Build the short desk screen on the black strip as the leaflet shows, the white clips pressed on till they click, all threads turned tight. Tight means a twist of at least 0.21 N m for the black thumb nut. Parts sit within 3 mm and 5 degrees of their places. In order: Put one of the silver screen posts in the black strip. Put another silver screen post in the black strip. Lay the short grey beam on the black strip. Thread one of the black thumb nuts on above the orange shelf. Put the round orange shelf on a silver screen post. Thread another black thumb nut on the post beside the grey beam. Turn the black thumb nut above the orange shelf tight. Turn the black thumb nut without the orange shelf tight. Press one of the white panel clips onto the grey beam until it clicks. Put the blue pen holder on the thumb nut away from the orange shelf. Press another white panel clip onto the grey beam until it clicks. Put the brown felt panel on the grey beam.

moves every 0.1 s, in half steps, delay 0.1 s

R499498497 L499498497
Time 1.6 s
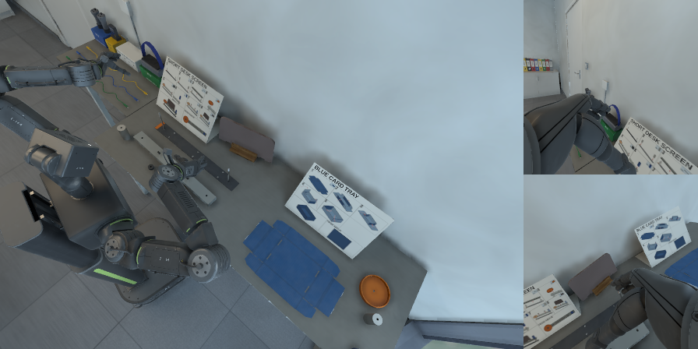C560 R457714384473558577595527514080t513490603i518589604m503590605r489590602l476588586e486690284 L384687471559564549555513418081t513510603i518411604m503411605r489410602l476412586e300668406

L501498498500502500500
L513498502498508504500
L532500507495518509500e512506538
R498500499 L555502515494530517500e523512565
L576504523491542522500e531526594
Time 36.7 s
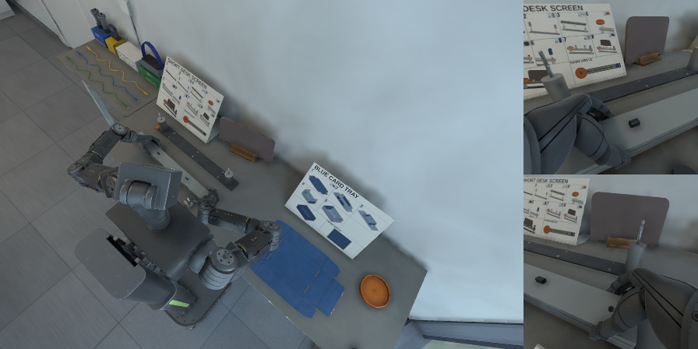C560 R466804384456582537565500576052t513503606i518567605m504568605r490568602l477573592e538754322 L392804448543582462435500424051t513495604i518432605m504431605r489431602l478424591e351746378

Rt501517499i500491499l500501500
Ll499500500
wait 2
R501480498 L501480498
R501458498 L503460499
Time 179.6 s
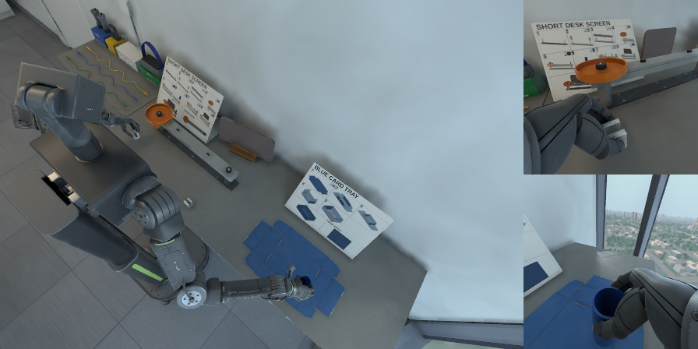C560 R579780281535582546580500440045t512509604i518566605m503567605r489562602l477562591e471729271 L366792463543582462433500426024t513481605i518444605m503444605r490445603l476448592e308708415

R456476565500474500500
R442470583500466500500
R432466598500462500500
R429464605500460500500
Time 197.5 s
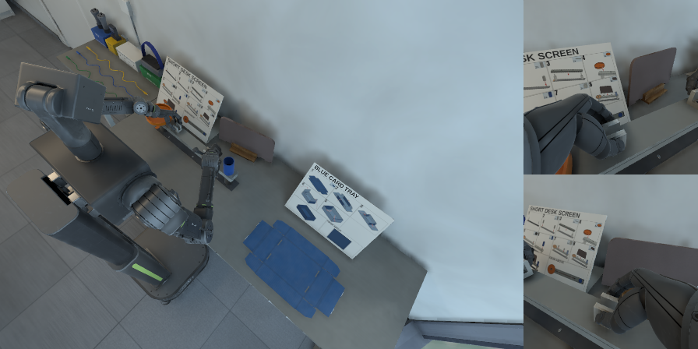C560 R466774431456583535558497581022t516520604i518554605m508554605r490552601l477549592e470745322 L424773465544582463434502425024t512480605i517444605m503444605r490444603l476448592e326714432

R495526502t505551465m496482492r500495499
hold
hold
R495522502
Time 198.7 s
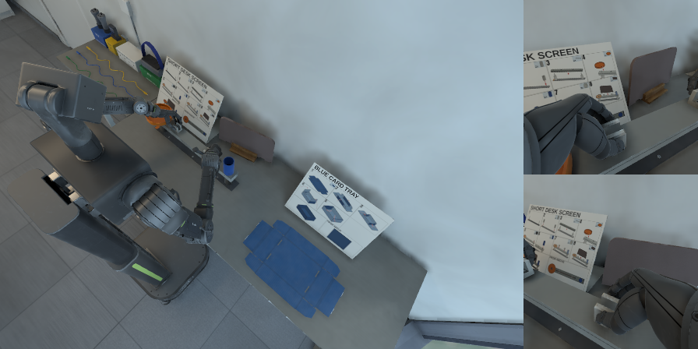C560 R466774431456583534558497581022t515520604i517555605m502554606r489551602l477548592e470746321 L424773466544582463434501425024t512480605i517444605m503444605r489444602l476448592e326714432

hold
R499488497500500500500t505543478i499476490m502486494r501495498 L500500496t503474491i500514496m500509496
Rt501516496i500491498m501495498r500498499 L500504496t506459479i500523491m501514494r501505499
Rt500499500i500501500m500501500r500501500 L500510496t508451468i500529486m501517491r501506498
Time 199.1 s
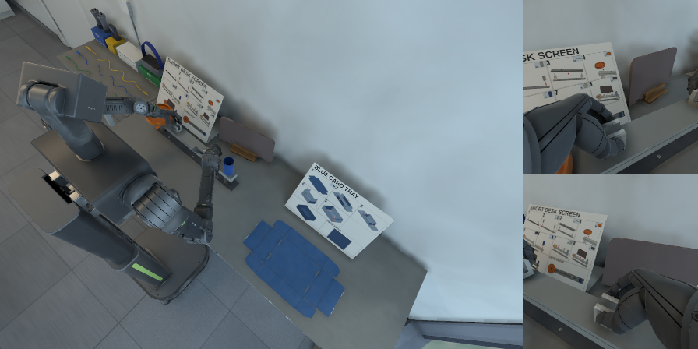C560 R466774431456583534558497581022t515520604i518555606m502554606r489552602l477548592e469746321 L424773466544582463434501425024t512480605i517444605m503444605r489444602l476448592e326713432

Rt500499500r500501500l500502500 L501514494i498529486r501506499
Rt501499499i500502499m500502499r500502500l500503500 L504516493t507450466i497531485m500519491l501502500
Rt501499499i500502499m500502499r500502500l500504500 L504522493t506451467
Rt500496499i500505499m500505499r501505500l500507500 L504526493r500507498
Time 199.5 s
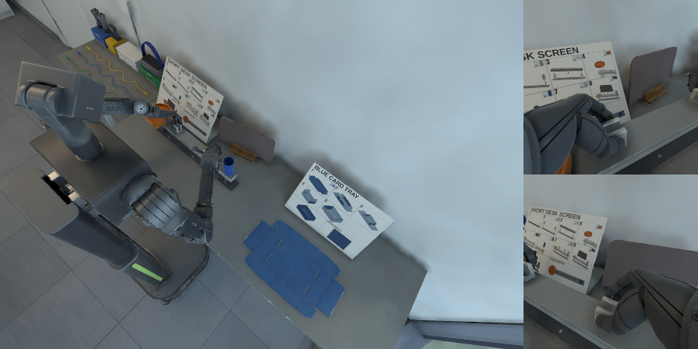C560 R466772431456583535558497581027t514517604i518558606m502557606r489555602l477550592e470745322 L424774466544582463434502425022t515478604i517444605m505444604r490445602l477448592e326714432

Rt499493500i500510500m501510499r501509500l500513500 L505528491t506451465i499531485m498517493r500508497
Rt499490501i500514500m501513500r501515500l499518501
R504502502t499493501i500509500l500514500
Ri500503500
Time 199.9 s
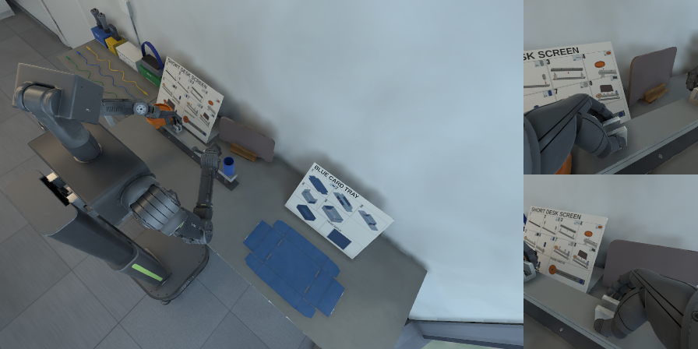C560 R466772431456583534558497581044t514510604i518568605m502566605r490565602l477564593e470745322 L423774466545582464434503425022t516478604i518444605m504444604r489446602l477450592e327715432

Rt499500500l501504499 L506522492
L505514494
Rl500502500 L505506494
Rm501500500 L503500495
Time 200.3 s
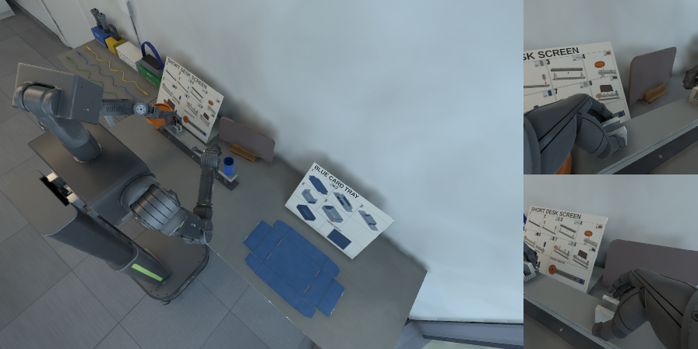C560 R466772431456583534558497581051t513507604i518571605m503571605r490572602l477573592e470745322 L423774466545582464433503425022t516478604i518444605m504444604r489446602l477450592e327715432

L503494495
L502490496
L502486496
hold
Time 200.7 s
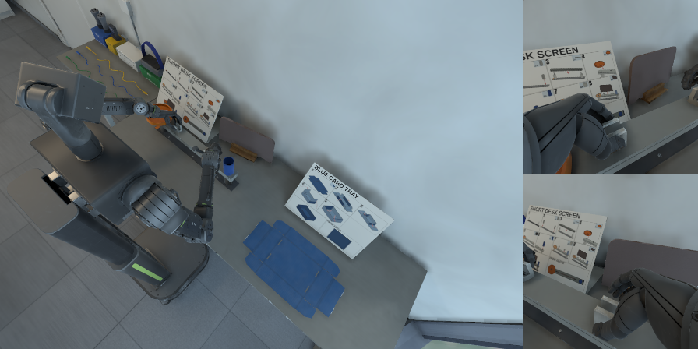C560 R466773431456583534558498581051t512507604i518571605m504571605r490572602l477574592e470746322 L423774466544582463433502426022t514479604i517444605m503444605r489446602l477450592e326714432

hold
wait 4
R501498494
hold
hold
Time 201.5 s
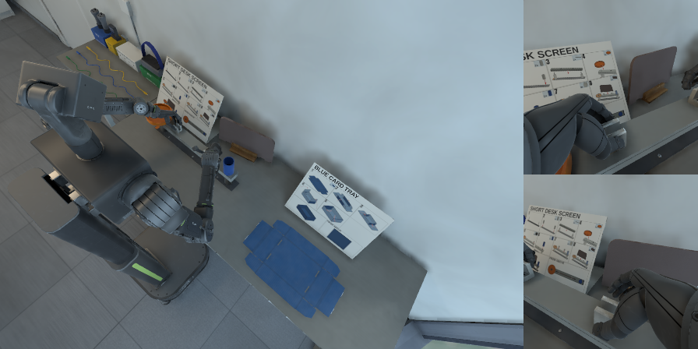C560 R466772431456583534558498581051t512507604i518571605m504571605r490572602l477574592e470746322 L423774466544582463434502425022t514479604i517444605m503444605r489445602l477450592e326714432

hold
R508482488 Lt506459478i500524490m501514495r501506498
R518464482 Lt502484496i500509498m500505499r500502500
R530444472 Lt500501500i500499500m500499500r500499500
R534434468 Li501499500r500499500l500498500
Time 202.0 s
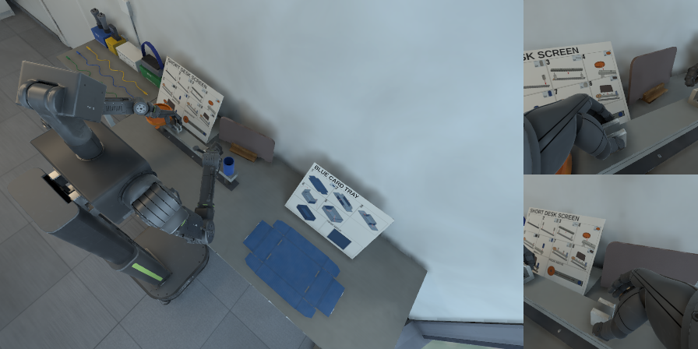C560 R467770430456583534558498581051t512507604i518571605m504571605r490572602l477574592e471745321 L424773466544582463434502425023t513479604i516443605m503444605r488445602l477450592e326714432

R538424461 Lt501500499i500498500m500498499r500498500l500497500
R541418456499496502500 Lt501500499i500498500m500497500r500497500l500496500
R543414446499492502500 Lt501505500i500495500m500494500r500494500l500493500
R546410436499488502500e574466461 L497498501t500510500i501490500m500490500r501490500l499485500
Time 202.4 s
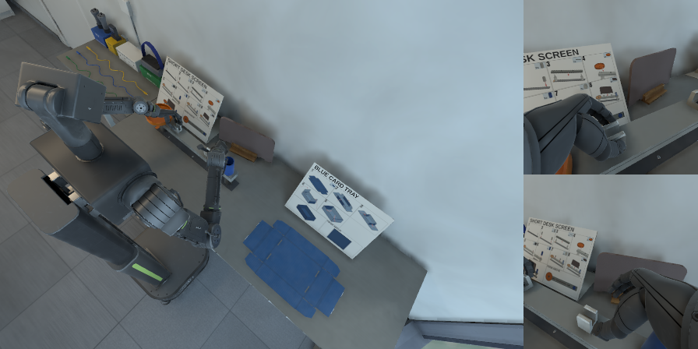C560 R474756423456583534558498582051t512507604i518571605m504571605r490572602l477574592e477743317 L424772466544582463434502425029t514482604i517440606m503441605r488442602l477446592e326713432

R551412422499484502500 L490482506t499512500i501487500m500487500r501487500l499482500
R553420413498482504500 L480462512t499507500i501492500m500492500r501491500l500487500
R555440405498480504500 L471442521l501494499
R556460403498480504500 L471432526m501500500
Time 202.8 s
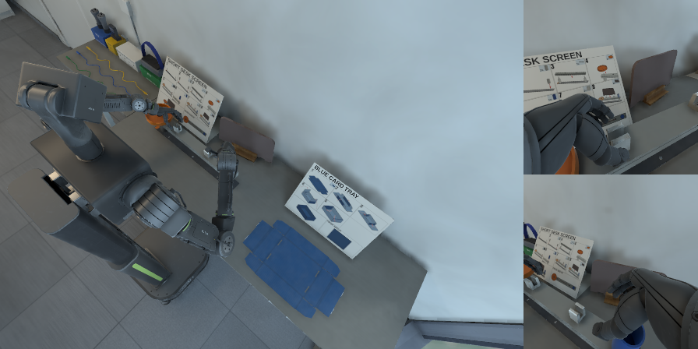C560 R483742411452583529551499586051t512507604i518571605m504571605r490572602l477574592e489737309 L422769467544582463434502425052t513493604i518428606m503428605r489429602l476427592e325711433

R549478417498482504500 L497424523502498501500t500499500
R537488436499486502500 L534426517503496499500
R523496463 L576436505
R512500481499496502500 L608450494504496497500i500501500
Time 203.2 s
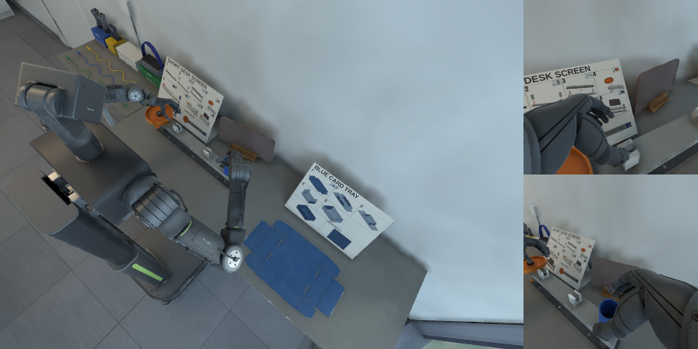C560 R490738398448582524542500591051t512507604i518571605m504571605r490572602l477574592e497729296 L422757471544582464435502424052t513493604i518428606m504429605r489429602l477427591e322705436

L625460487504496497500
L633464485504494497500
L633464485504494497500
L632462484504494496500
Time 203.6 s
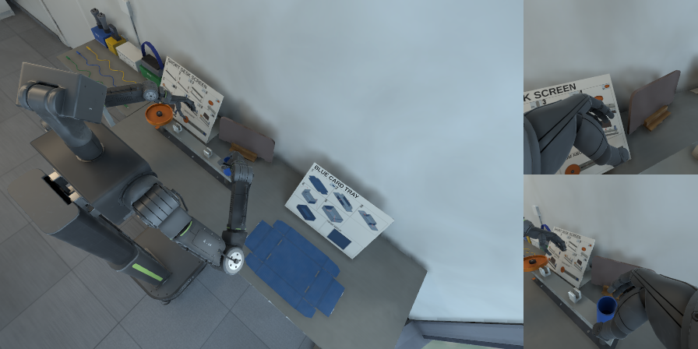C560 R491739396448582523541501591051t512507604i518571605m504571605r490572602l477574592e497727294 L443750470546582466436504423051t513492604i518429606m504429605r489429602l477427591e336715438

L632462482504494496500
L632464484504494496500
L632464482504494497500
L632466484505494498500
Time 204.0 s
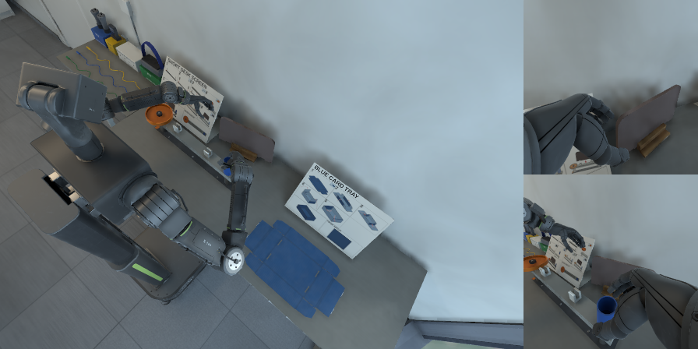C560 R491739396448582523541501591051t512507604i518571605m504571605r490572602l477574592e497727294 L466744468549582469439507421051t513492604i518429606m504429605r489429602l477427591e356722440

L632476482505494498500
L632492484505494498500
L627512484504496497500
L617528486504496497500
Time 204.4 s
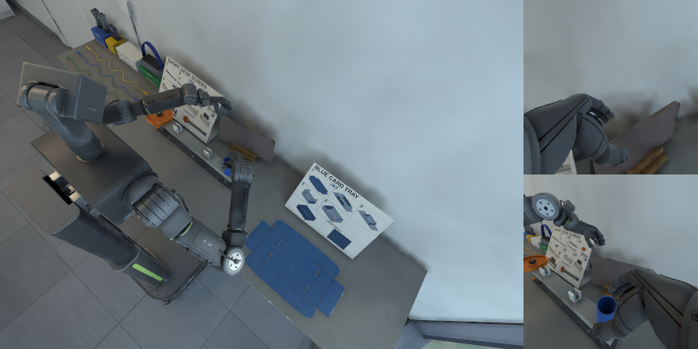C560 R492739396448582523541501591051t512507604i518571605m504571605r490572602l477574592e497727294 L489741465550582473442509419051t513492604i518429606m504429605r489429602l477427591e379723439

L592536486
L565536491
L534526495
L513514497501498498500
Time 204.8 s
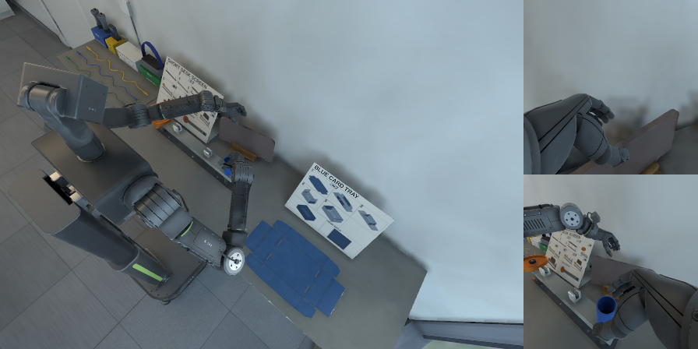C560 R492739396448582523541501591051t512507604i518571605m504571605r490572602l477574592e497727294 L505747463551582474443510419051t513492604i518429606m504429605r489429602l477427591e395722435

hold
hold
hold
R498498499
hold
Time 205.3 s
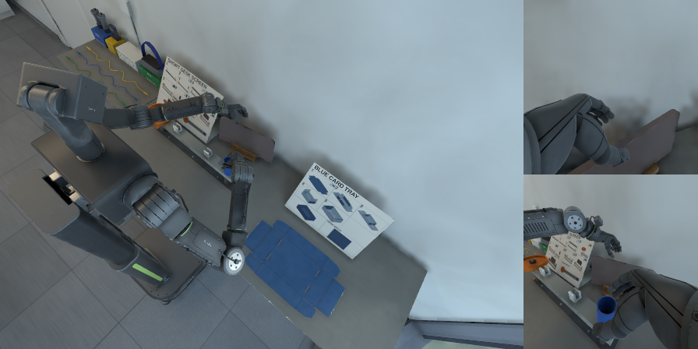C560 R492739396447582523541501591051t512507604i518571605m504571605r490572602l477574592e497727294 L506748463551582475443511418051t513492604i518429606m504429605r489429602l477427591e397722433

R497498501 L496498500
R496498503 L495498502
hold
hold
hold
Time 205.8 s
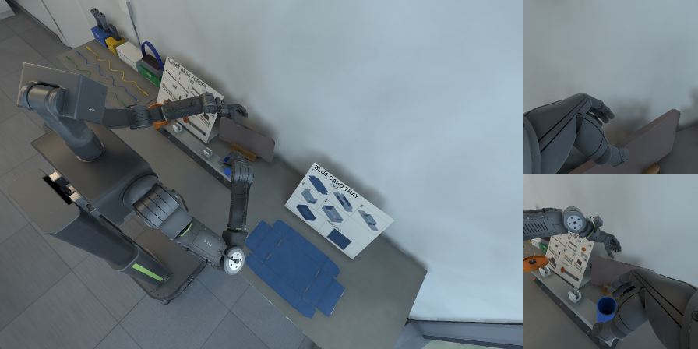C560 R492739397448582523541501591051t512507604i518571605m504571605r490572602l477574592e497727294 L505748464551582475443511418051t513492604i518429606m504429605r489429602l477427591e397722433

hold
L504512496t500494501i500504500m500505500r500505500l500506500
L513524491
L522538487t500495500i500504500m500505500r500505500l500505500
L526544484t500496500i500505500m500505500r500505500l500505500
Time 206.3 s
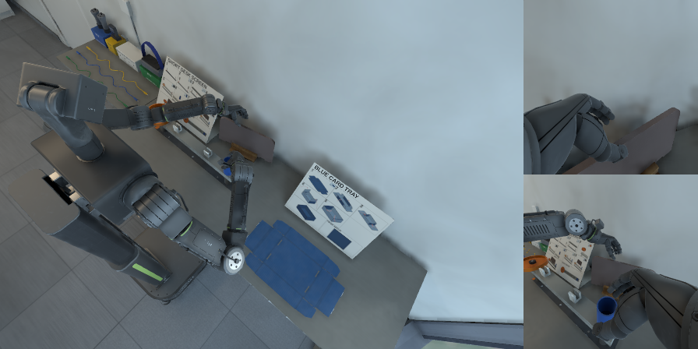C560 R491738397448582523541501591051t512507604i518571605m504571605r490572602l477574592e497727294 L506750463551582475443510418044t513488605i518432606m504432605r489432602l477432592e398722433

L529548483t500496500i500505500m500505500r500505500l500506500
L527546482t500496500i500506500m500505500r500505500l500505500
L523540485t500496500i500506500m500505500r500506500l500505500
L518534487t500495500i500506500m500505500r500506500l500505500
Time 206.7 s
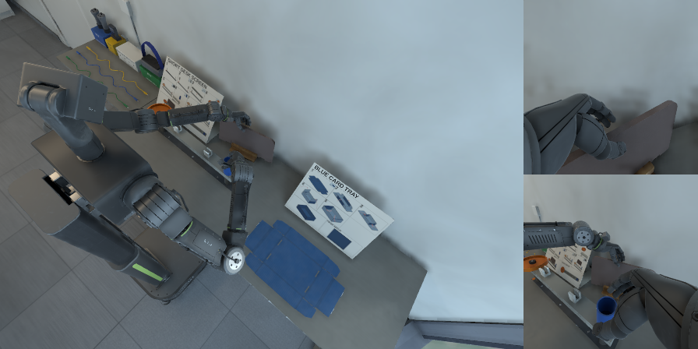C560 R492738397448582523541501591051t512507604i518571605m504571605r490572602l477574592e497727294 L512758460551582475443510418032t513483605i518439606m504439605r489439602l477439592e404722429

L511522492t500495500i500507500m500505500r500506500l500505500
Lt500495500i500507500m500505500r500506500l500505500
Lt500495500i500507500m499505500r500506500l500505500
Lt500495500i500507500m499505500r500506500l500505500
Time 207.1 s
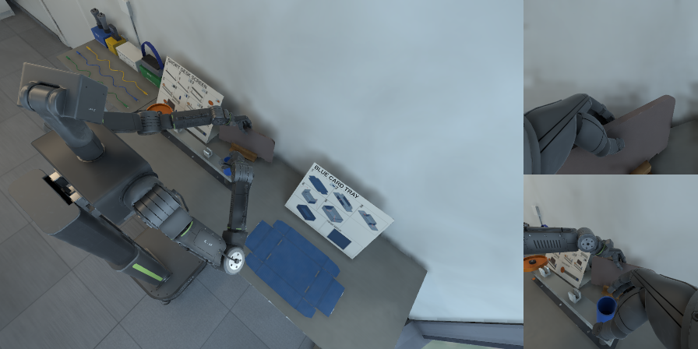C560 R492738397447582523541501591051t512507604i518571605m504571605r490572602l477574592e497727294 L514762459551582475443510418020t513478605i518446606m504444605r489446603l477444592e407722426

Lt500494500i500507500m500505500r500506500l500505500
Lt499494500i500507500m500505500r500506500l500505500
Lt499499499i500502499m500505500r500506499l500505500
Lm500505500r500505499l500505500
